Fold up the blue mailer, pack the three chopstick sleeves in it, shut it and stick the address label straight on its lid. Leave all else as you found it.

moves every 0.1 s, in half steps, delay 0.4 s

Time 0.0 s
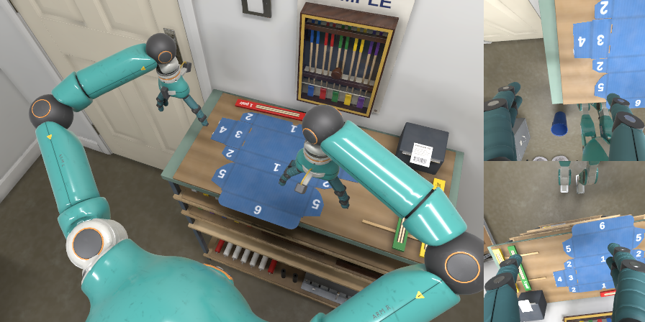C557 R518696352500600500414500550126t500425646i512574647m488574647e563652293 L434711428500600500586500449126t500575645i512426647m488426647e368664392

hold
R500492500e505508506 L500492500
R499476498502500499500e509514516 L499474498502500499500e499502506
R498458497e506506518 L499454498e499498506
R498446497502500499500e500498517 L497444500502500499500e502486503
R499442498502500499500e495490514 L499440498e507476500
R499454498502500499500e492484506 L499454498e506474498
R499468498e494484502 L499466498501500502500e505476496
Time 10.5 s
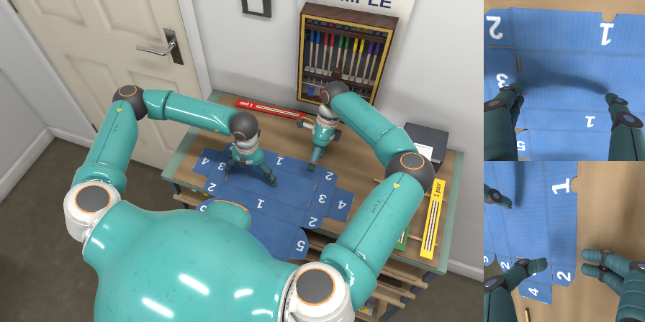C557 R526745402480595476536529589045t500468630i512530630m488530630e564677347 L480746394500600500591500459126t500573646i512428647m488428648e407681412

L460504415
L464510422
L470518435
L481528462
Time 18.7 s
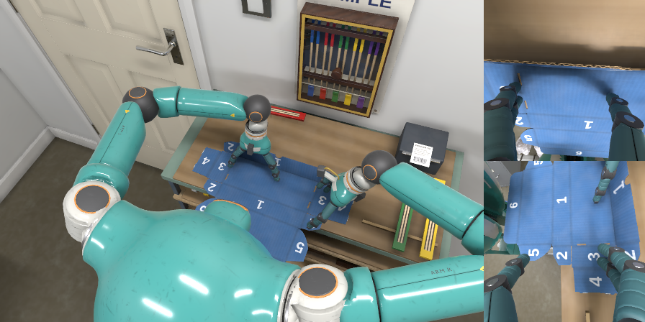C557 R524730357451586512538509592104t500438646i512558647m488559647e592664288 L483748400489598482591502458126t500574646i512426647m488426647e414683411

R502542466514500522500
R501532482508500514500i500504500
R500524490504500509500 L497522500i500502501
R501522494504498509500 Li500503502
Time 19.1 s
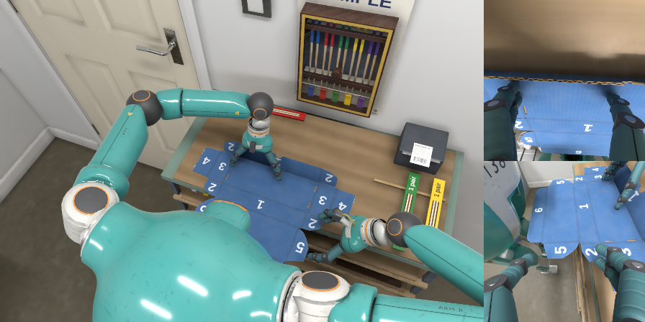C557 R522733337435570528541502591093t500445646i512555647m488555647e588654262 L483750401489597479591501457126t500575645i512425646m488426647e416684411

R501522494506500508500
R501522494505500506500 Li500504502
R499522496503500508500
R498522494503498508500e504532495 Le504510499
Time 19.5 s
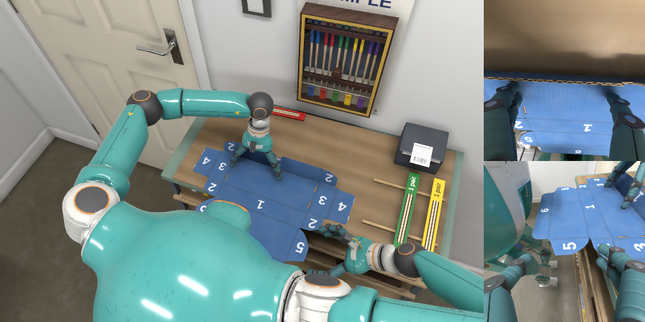C557 R522741331427560533541501591100t500441646i512558647m488558646e588656261 L483750401489597479591501458126t500575645i512424646m488426647e416684411

R498532491504498512500e502552483 Li500505502e504510499
R497546490508500517500e503576478
R496554488510502520500e497590472
R487554492509500518500e493592478 Li500505502
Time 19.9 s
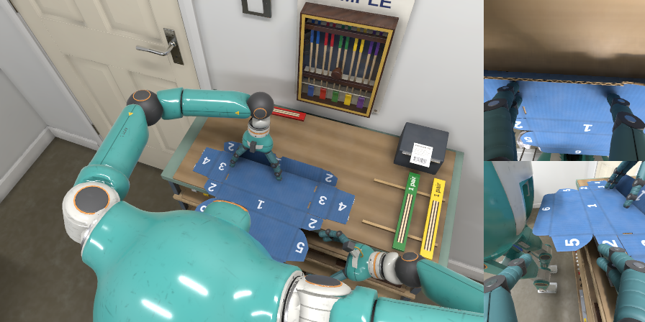C557 R522746330423554535541500591100t500441646i512558647m488558646e589661262 L484750401489597479591501458126t500575645i512424646m488426647e416684411

R466546505506500515500e488594481 Lt500499501i500506502
R448534517504500512500e486588488
R442514523e485570496
R441502528e488554504 Li500506502
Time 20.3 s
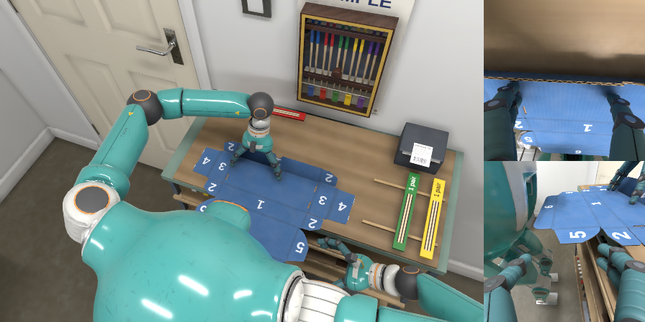C557 R521753328419545537541500591100t500441646i512558647m488558646e589676257 L483750401489597479591501458126t500576645i512425646m488426647e416684411

R441496528e491546512
R449486525 Li500507502
R467466512
R484446505 Li500507503
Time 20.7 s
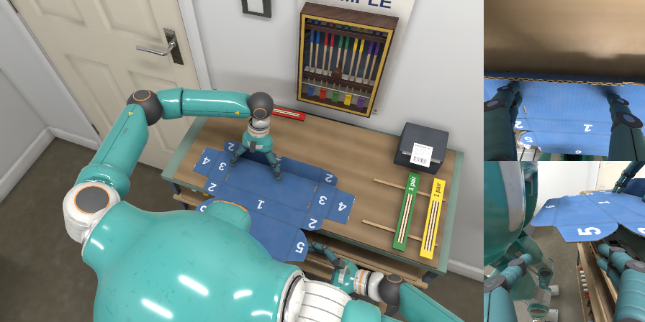C557 R511761330414534538541500591100t500441646i512558647m488558646e586694255 L483750401489597479591501458126t500576646i512425646m488426647e416684411

R497440510 Lt500498500
R508440521 Li500508503
R516448535 Li500508503
R520460547e506492518
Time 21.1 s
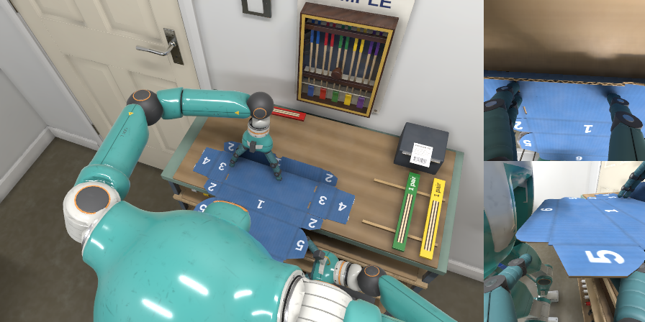C557 R501757334414534539541500591100t500441646i512558647m488558646e586700258 L483750401489597479591501458126t500576646i512425646m488426647e416684411

R523474555e505504524 Li500509504
R528484561 Lt500497502
R530492565
R526498555i500503499 Li500509503
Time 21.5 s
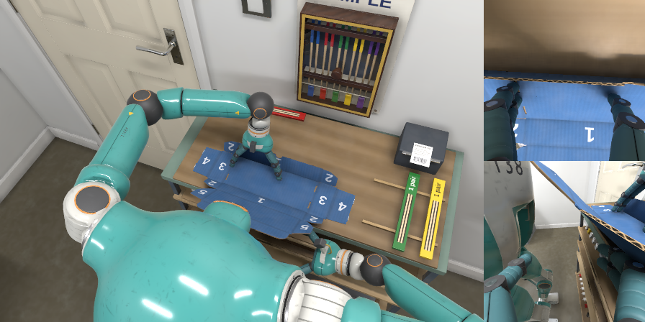C557 R502745338414534538541501591100t500441646i512558647m488558646e589691260 L483750401489597479591501458126t500576645i512425646m488426647e416684411

R515502531i500503499 Lt500496502i500509503
R506502511i500501500
Rm500504499
Rm500505499 Lt500496501i500510503
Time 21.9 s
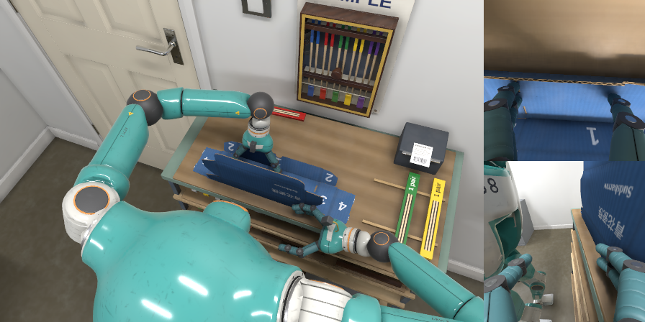C557 R507740350414534538541500591098t500441646i512556647m488557647e590693266 L483750401489597479591502458126t500576645i512425646m488426647e416684411

R497506492t500508500i500493500m500495500
R489518468t500513500i500488500m500489500
R495526444498500494500i500488500 Lt500495502
R527520433495500486500t500507500i500488500m500489500 Li500511504
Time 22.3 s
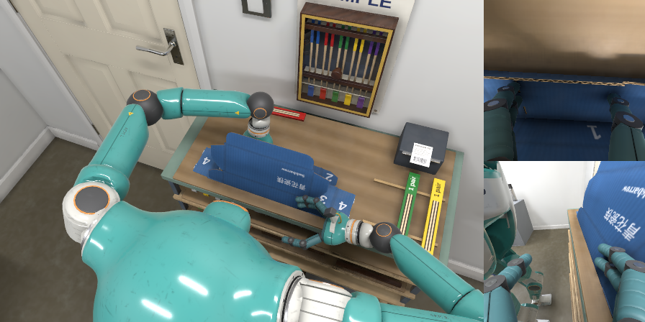C557 R508740354414534538541500591099t500441646i512559647m488555647e590694268 L483750401489597479591501458126t500576645i512425646m488426647e416684411

R552508439485504484500t500504500i500488500m500489500
R555498457470514487500t500504500i500488500m500489500
R548492477458524494500t500506500i500494500m500495500 Lt500494502
R537490490453530500500t500508500i500495500m500495500 Li500512505
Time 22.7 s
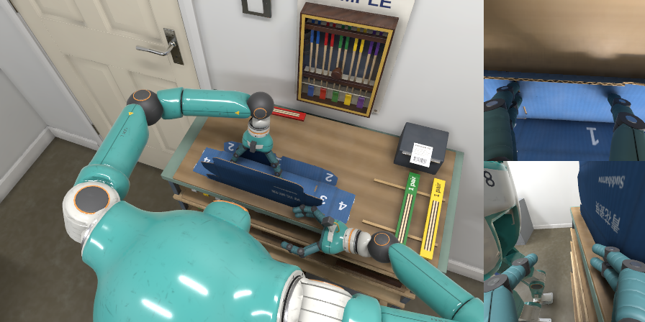C557 R507743347415536539541500591079t500452646i512548647m488547647e589693264 L483750401489597479591502458126t500576645i512425646m488426647e416684411

R531488502451534504500t500503500i500499500m500498500
R528488504449536505500t500509499i500491499m500490499
R525490507449536508500t500505500i500497500m500498500 Lt500494503
R517492512451538511500t500505500 Li500513504
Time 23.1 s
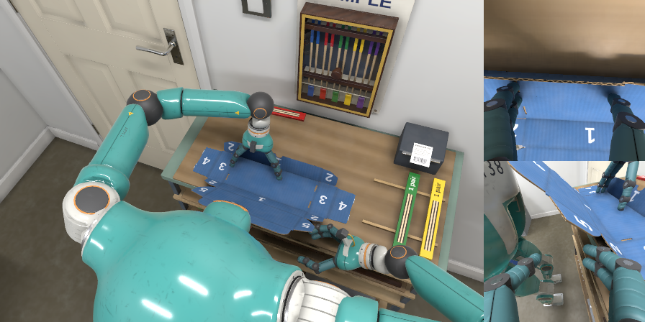C557 R518744337423551538551513585062t500457646i512536647m488535647e589673258 L484750401489597479591501458126t500576645i512425646m488426647e416684411

R513494518452540513500m500502500
R509496518454540515500 Li500513504
R508496521454540515500 Lt500493503
R510496520454540515500
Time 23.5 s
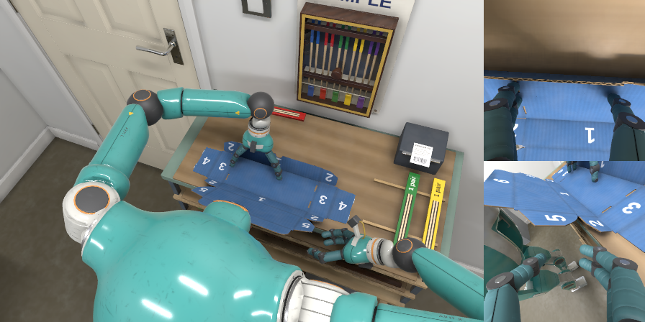C557 R525741337430562536569544558048t500465645i512530646m488529647e588662260 L484750401489597479591502458126t500576645i512425647m488426647e416684411

R510496520454542515500 Li500514504
R510496520454542515500
R508498517461534511500
R504500509479518505500
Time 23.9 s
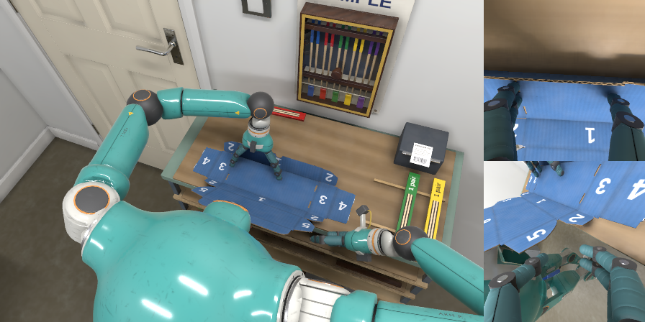C557 R527740340434567533574565518047t500467645i512531647m488531647e589662262 L483750401489597479591502458126t500576645i512425646m488426647e416684411

R501500504494506502500
Lt500492502
Li500515505
hold
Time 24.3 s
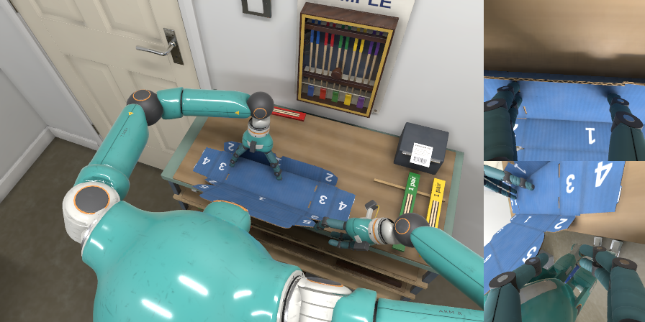C557 R528739344436571529566571475047t500467645i512531647m488531647e590664265 L483750401489597479591501458126t500576645i512425646m488426647e416684411

hold
R481510532e510534527
R464516559e516566555 Lt500491503i500516505
R466506562502500506500e512558553
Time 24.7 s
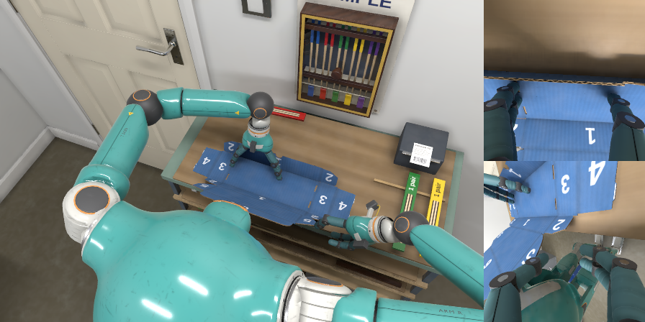C557 R528739344436571529565571471047t500467645i512531647m488531647e590664265 L484750401489597479591501458126t500576645i512425646m488426647e416684411

R478490551504500509500 Lt500491504
R492482546506500515500 Li500517506
R501476549508500517500t500497501
R495480551t500497501 Li500517506
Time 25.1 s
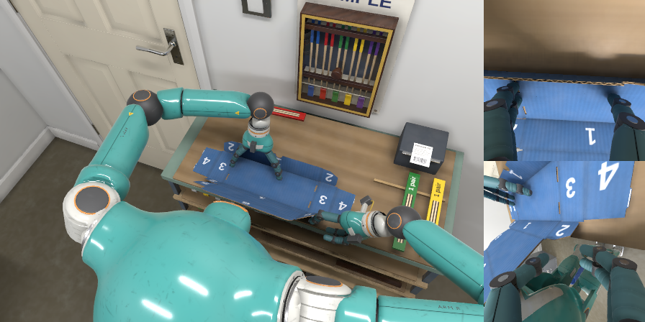C557 R525741350435571529564571471046t500468645i512531647m488531647e592671271 L484750401489597479591501458126t500576645i512425646m488426647e416684411

R479484548
R467490542494500489500t500498500 Li500518505
R459498535489500476500t500498500 Lt500491503
R451504529490500473500i500492500
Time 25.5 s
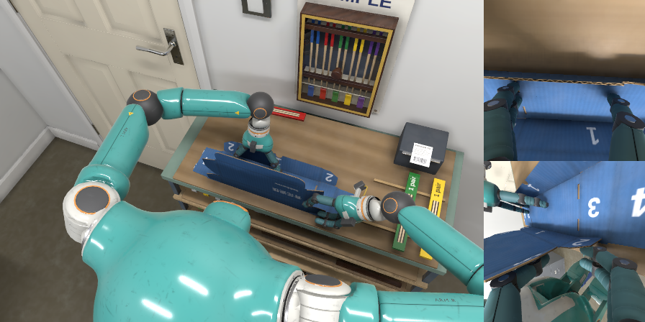C557 R522737360429562532557578475046t500468645i512532647m488531647e593679277 L484750401489597479591501458126t500576645i512425646m488426647e416684411

R454510519492500479500t500504499i500495499m500497499 Lt500492503
R500502503498502494500t500507499i500492499m500495499
R548496491504500509500i500491500
R580500490505500514500
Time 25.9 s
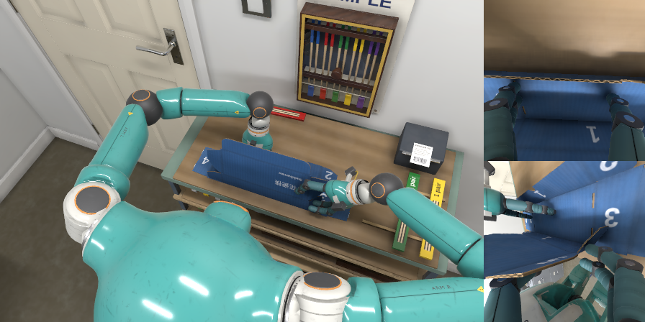C557 R516735368434570529563572471052t500467646i512540647m488531647e593680288 L484750402490597479591501459126t500575646i512426647m488426647e415684411

R590506498504500512500t500497500i500495500m500504500 Li500517505
R583516528 Lt500492503
R575522561t500496500e498522524 Li500514504
R570524580500502500500m500502501e494530549 Li500513504
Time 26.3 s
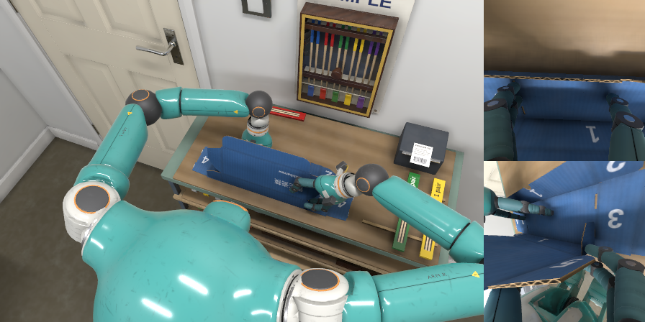C557 R514735369440576527569565469048t500469645i512539646m488528646e593678291 L483750402490597479591500459126t500574646i512425646m488426647e415684411

R564522587t500504500e491534559 Lt500492502i500511503
R543518585t500508500e489532566 Lt500493502i500509503
R522512581499504498500t500511499e486524565 Li500508503
R496508548500504503500t500513499 Li500507503
